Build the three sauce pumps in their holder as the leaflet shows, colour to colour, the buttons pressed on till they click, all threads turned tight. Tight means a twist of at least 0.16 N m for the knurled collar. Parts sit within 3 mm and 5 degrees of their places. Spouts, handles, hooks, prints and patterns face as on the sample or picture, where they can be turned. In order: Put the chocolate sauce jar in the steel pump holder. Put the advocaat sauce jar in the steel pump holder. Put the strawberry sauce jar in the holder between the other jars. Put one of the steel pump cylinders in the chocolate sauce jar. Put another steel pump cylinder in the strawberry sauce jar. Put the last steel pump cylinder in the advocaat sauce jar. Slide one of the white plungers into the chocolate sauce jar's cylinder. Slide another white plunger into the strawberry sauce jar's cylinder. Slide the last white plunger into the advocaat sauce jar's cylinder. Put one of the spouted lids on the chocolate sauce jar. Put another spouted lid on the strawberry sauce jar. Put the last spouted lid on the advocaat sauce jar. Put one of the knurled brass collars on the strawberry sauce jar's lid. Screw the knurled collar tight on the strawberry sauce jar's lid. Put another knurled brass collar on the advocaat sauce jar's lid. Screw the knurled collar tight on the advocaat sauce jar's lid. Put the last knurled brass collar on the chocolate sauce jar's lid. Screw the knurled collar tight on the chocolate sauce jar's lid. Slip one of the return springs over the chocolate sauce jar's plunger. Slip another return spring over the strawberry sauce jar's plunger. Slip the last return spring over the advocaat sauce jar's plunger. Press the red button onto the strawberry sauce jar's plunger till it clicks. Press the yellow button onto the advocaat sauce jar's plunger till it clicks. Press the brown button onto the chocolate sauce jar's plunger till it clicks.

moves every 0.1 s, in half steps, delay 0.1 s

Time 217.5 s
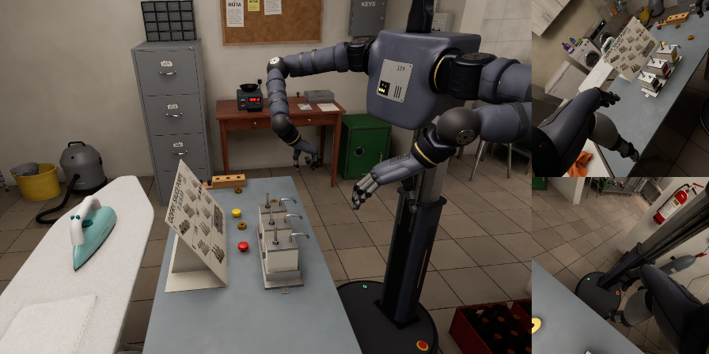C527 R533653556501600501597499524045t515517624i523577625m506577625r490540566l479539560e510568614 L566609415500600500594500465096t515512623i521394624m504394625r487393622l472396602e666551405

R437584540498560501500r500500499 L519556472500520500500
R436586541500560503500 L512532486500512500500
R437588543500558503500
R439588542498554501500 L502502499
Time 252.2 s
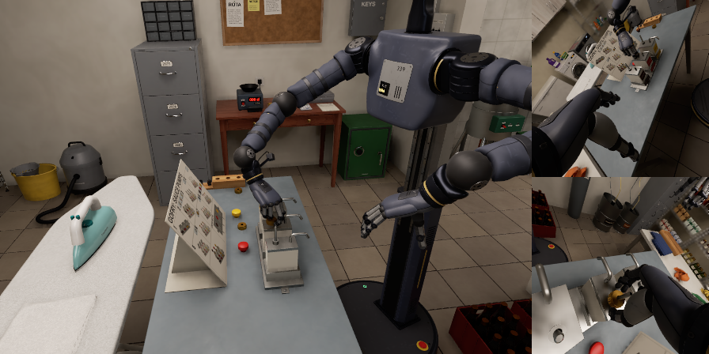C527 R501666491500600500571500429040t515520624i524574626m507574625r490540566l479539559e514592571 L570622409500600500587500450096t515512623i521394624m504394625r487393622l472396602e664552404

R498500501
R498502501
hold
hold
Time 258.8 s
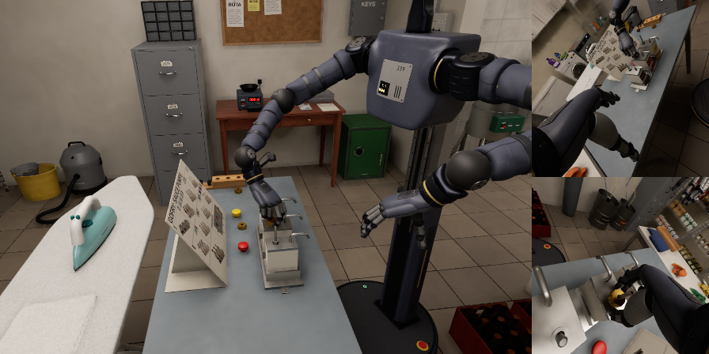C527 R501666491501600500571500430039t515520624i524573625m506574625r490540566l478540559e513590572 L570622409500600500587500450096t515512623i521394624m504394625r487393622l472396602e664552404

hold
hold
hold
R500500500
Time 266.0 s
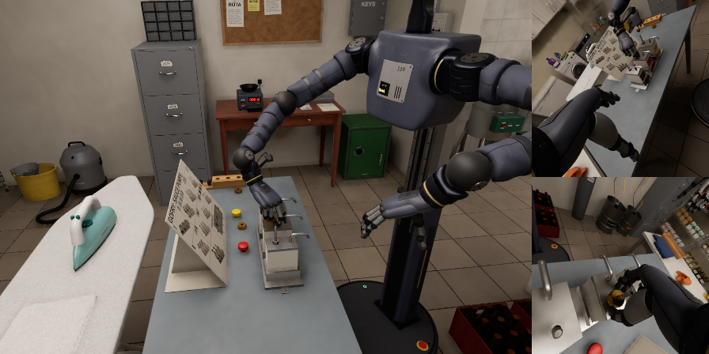C527 R501666490500600500574500432039t515520625i524574626m506574626r490540566l478539560e514591570 L570623408500600500587500450096t515512623i521394624m504394625r487393622l472396602e664552404

hold
hold
hold
hold
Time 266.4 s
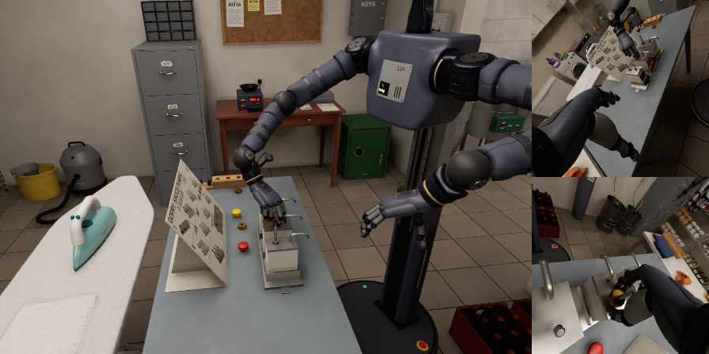C527 R501666491500600500574500432039t515520625i524574626m506574626r490540566l478539560e514591570 L570622409500600500587500450096t515512623i521394624m504394625r487393622l472396602e664552404

R498500501
hold
hold
Rt500503500i500495500m500497500
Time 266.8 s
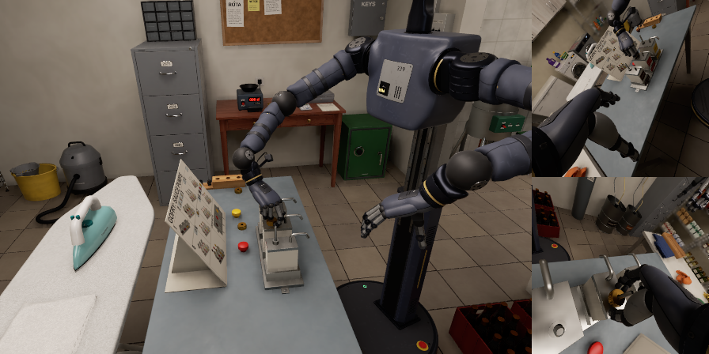C527 R501666491500600500574500432039t515520625i524574626m506574626r490540566l478539560e514591570 L570622409500600500587500450096t515512623i521394624m504394625r487393622l472396602e664552404

Rt500506500i500493500m500494500
Ri500493500m500494500
Rt500505500i500498500m500494500
Rt500501499i499496499m500499499
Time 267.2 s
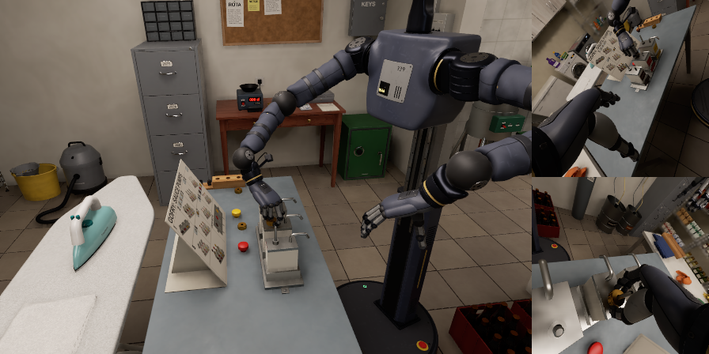C527 R501666491500600500574500432030t515524625i524569626m506569626r490540566l478539560e514591570 L570622409500600500587500450096t515512623i521394624m504394625r487393622l472396602e664552404

Rt500509498i499493498m500496498r500500499l501500499
Rt501517495i499489497m500492496r500500497l501500497
Rt502525493i498487496m500489496
Rr500500497l501500497
R503498500500518500500t502523493r500500497l501501497
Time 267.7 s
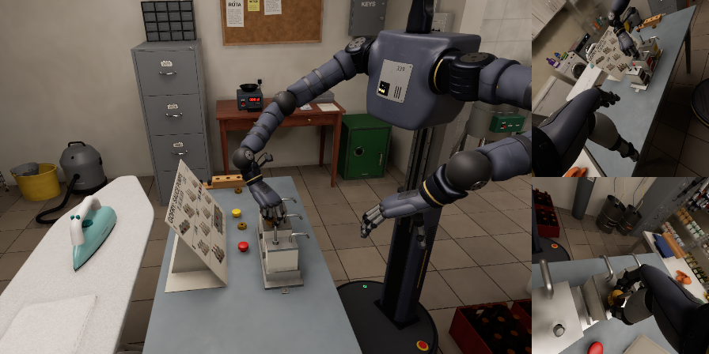C527 R501667491500600500574500432027t515526624i524567626m506567625r490540564l479539557e514591570 L570622409500600500587500450096t515512623i521394624m504394625r487393622l472396602e664552404

R503498500500540500500
R501500502500558500500r500500497l500500498
R498500501501570502500l500500498
R498500501501576502500r500501497l500500498e491482556
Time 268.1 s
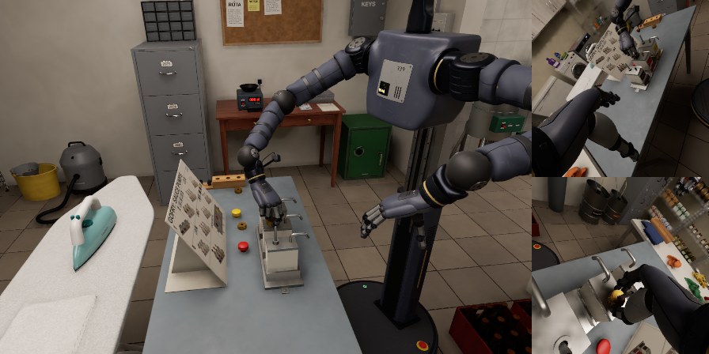C527 R501667491500600501553501416026t515526624i524566625m507567625r490540561l479540554e513592578 L570622409500600500587500450096t515512623i521394624m504394625r487393622l472396602e664552404

R501500502500570500500
R501500502499564498500e501498533
R503500500499562498500m499489496r500501498l500501499
R503500500500566500500
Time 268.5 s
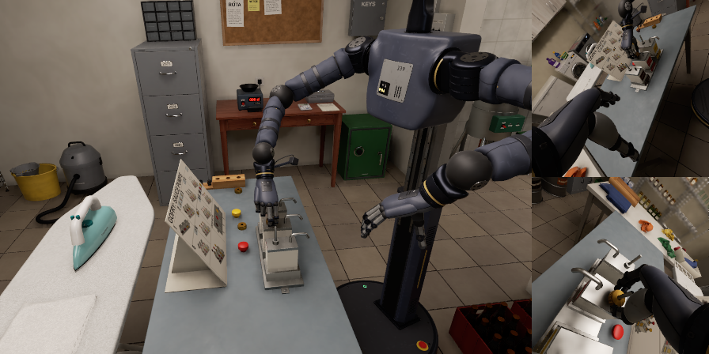C527 R501667491500600501505501400026t514526624i524566625m507567625r490541558l479540552e512590587 L570622408500600500587500450096t515512623i521394624m504394625r487393622l472396602e664552404

R503500500500570500500
R500500500500574500500t504522493r499501499l500501499
R500500500500586500500
R502500499501598502500
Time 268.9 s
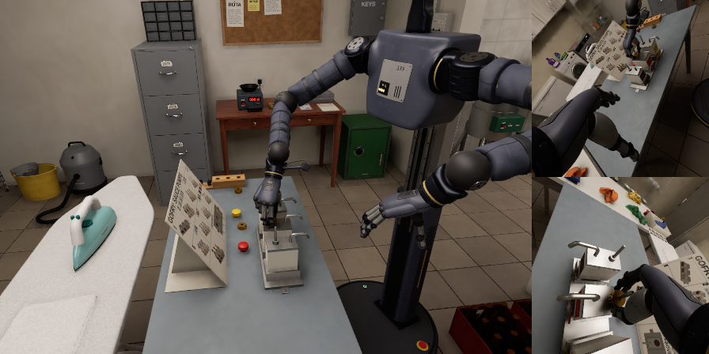C527 R501667491501600500455500411026t514526624i524566625m506568625r490542556l478541551e517598590 L570622409500600500587500450096t515512623i521394624m504394625r487393622l472396602e664552404

R502500499501606502500e551562446
R500500500500608500500
R500500500502608499500
R502500499503608500500e546528401
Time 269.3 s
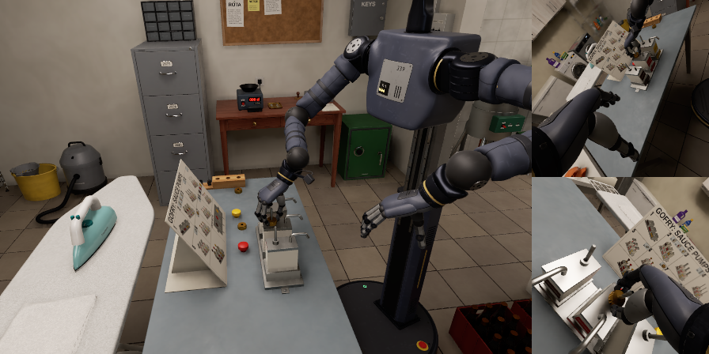C527 R501667491500600499406500465026t514526624i524566625m506567625r490542556l478541551e528611581 L570622409500600500587500450096t515512623i521394624m504394625r487393622l472396602e664552404

R502500499503606500500
R502500499502606499500
R503500500503592497500e530488407
R504500502503574497500e505470427
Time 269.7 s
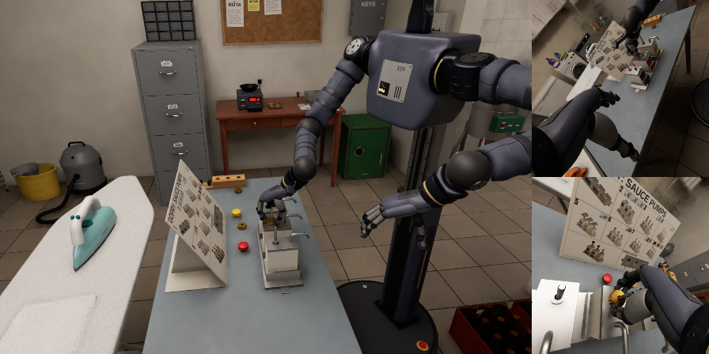C527 R501667490500600498409501542026t514526624i524566625m506567625r490542556l478541551e538615560 L570622409500600500587500450096t515512623i521394624m504394625r487393622l472396602e664552404

R504500502502546499500
R503500500502518499500
hold
hold
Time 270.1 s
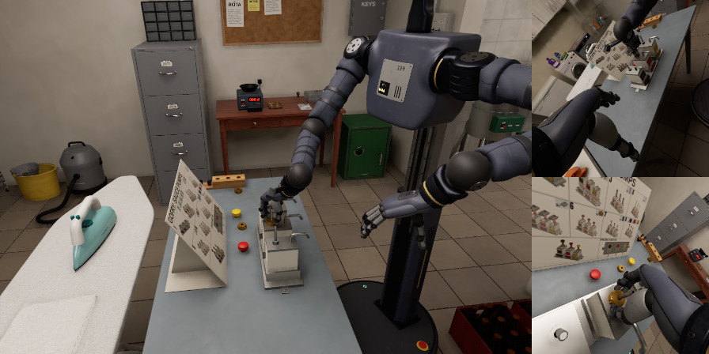C527 R501667490500600499430500572026t515526624i524566625m506567625r490542556l478541551e539611550 L570622408500600500587500450096t515512623i521394624m504394625r487393622l472396602e664552404

hold
hold
R501498502500498500500t502514496i499492498m500494498e490496503
R501498502500496500500t500502500i500499500m500499500e485492507
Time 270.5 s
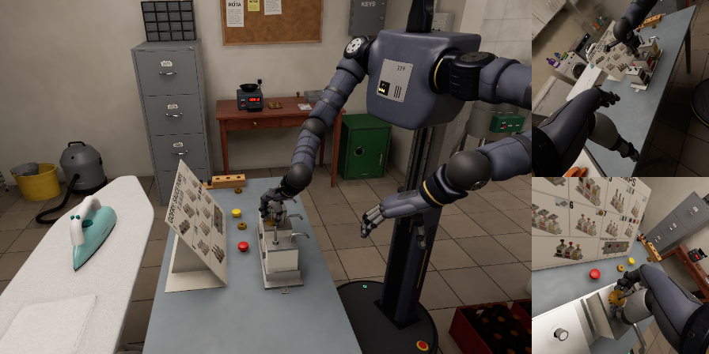C527 R501667490500600500430500572026t515526624i524567625m506567625r490542556l478541551e539611550 L570622409500600500587500450096t515512623i521394624m504394625r487393622l472396602e664552404

R500498500500492500500t500499500i500501500m500501500e485494510
R501500502500486500500t500498500i500502500m500503500e486496514
R501500502500470500500t500497500i500503500m500504500
R501500502500450500500t499495500i500505500m500505500r500499501l500499501
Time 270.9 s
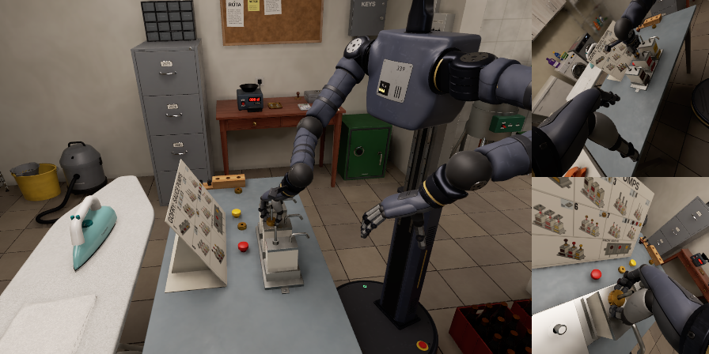C527 R501667491500600500426500567030t516524624i524569626m506569625r490542556l478541551e536610552 L570622409500600500587500450096t515512623i521394624m504394625r487393622l472396602e664552404

R500500503500426500500m500503500r501497503
R498500504500406500500t500498500r500499506l500499504e455492588
R498500504499396498500r500499505
R498500501499394498500l501499506
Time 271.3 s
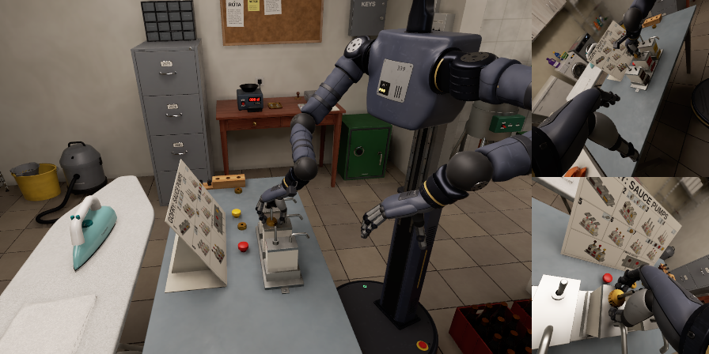C527 R501667491500600500402500520039t515520624i524574626m506574625r490540559l478540552e530610566 L570623408500600500587500450096t515512623i521394624m504394625r487393622l472396602e664552404

R498500501500394500500r500500502
R500498500500394500500r500500502l501499504
R500498500499394498500r500500502
R497498500499396498500r500500502e453432538
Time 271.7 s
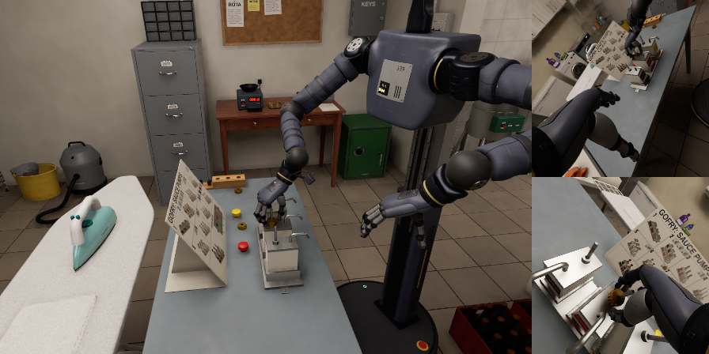C527 R501667491500600501417501444039t515520624i524574626m506574625r490540563l479539558e521603584 L570622409500600500587500450096t515512623i521394624m504394625r487393622l472396602e664552404

R494498499499412498500r500500502
R494498499499430498500
R499498498499436498500
R496498498499440498500
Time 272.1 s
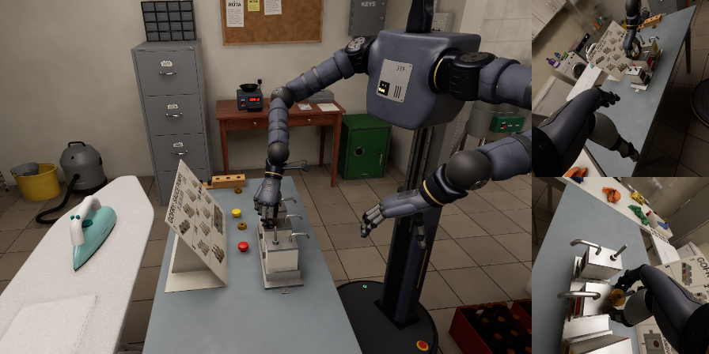C527 R501667491500600502469501405039t515520624i524574626m506574625r490540566l479539560e512590588 L570622409500600500587500450096t515512623i521394624m504394625r487393622l472396602e664552404

R496498498499446498500
R496498498498448501500
R499498498500448500500
R499498498500440500500e518538478
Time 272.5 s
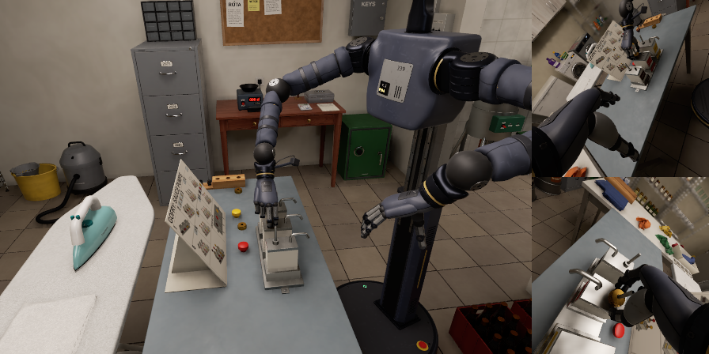C527 R501667491499600501511501401039t515520624i524574626m506574625r490540566l479539560e509583584 L570622409500600500587500450096t515512623i521394624m504394625r487393622l472396602e664552404

R502500499499428498500e527554463
R503500500499420498500
R502500499500424500500
R500498497500434500500
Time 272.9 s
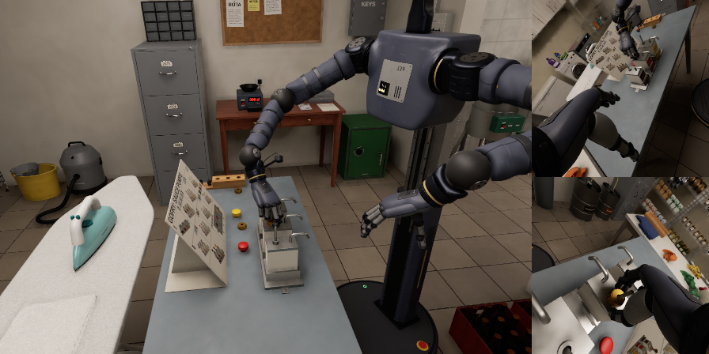C527 R501667491500600500558500419039t515520624i524574626m506574625r490540566l479539560e513591576 L570622409500600500587500450096t515512623i521394624m504394625r487393622l472396602e664552404

R500500500500460500500
hold
hold
hold
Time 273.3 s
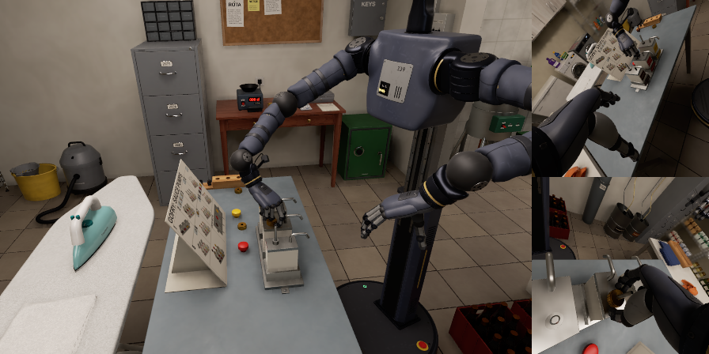C527 R501667490500600500581500441039t515520624i524574626m506574625r490540566l479539560e514591566 L570623408500600500587500450096t515512623i521394624m504394625r487393622l472396602e664552404

hold
Rt500505500i500494500m500496500
Rm500495500
Rt500505500i500493500m500495500
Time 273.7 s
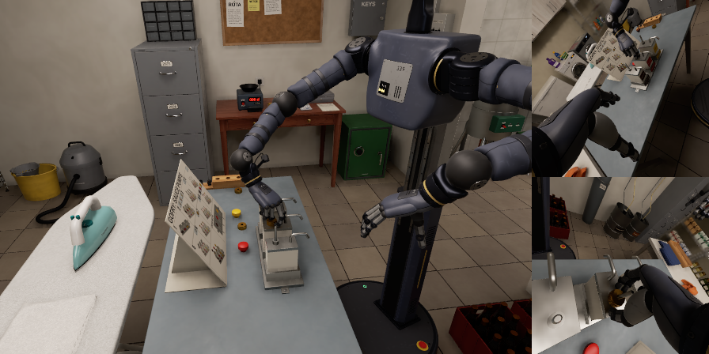C527 R501667491500600500580500441037t515521624i524572626m506573625r490540566l479539560e514591566 L570622409500600500587500450096t515512623i521394624m504394625r487393622l472396602e664552404

Rt500505500m500495500
Rt500499500i499499499m500495500
Rt500502500i499496499m500499500
R500500500t501517495i498489497m500494497r500501499l500500499
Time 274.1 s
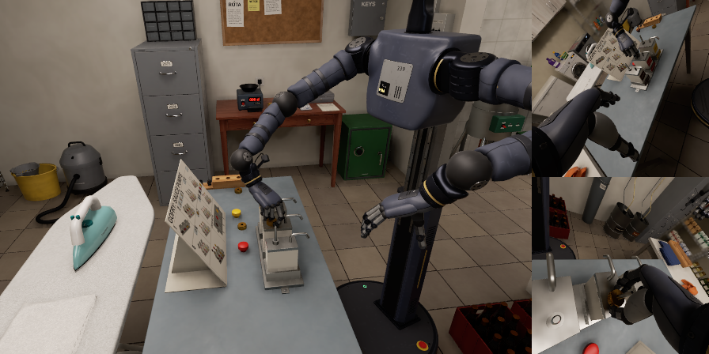C527 R501667491500600500580500440030t515523625i524568626m506567626r490540566l479539560e514591566 L570622409500600500587500450096t515512623i521394624m504394625r487393622l472396602e664552404

Rt503533488i498483495m500488494r500500497l501500497
R500500500500504500500t505541482i497478493m500482492
R500500500500524500500i497478492r500500497l501501497
R501500502500546500500t505539483m499482492r500500497l501500497
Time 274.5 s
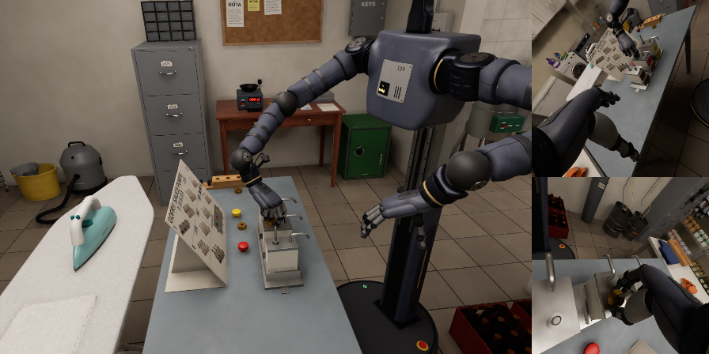C527 R501667490500600500578500438026t515526624i524567626m507566625r490540563l479539557e514591566 L570622408500600500587500450096t515512623i521394624m504394625r487393622l472396602e664552404

R503500503500566500500i497477492l500500498
R503500503500578500500r500500497l500500498
R500500503500578500500e490486564
R501500502500570500500r500501497l500501498
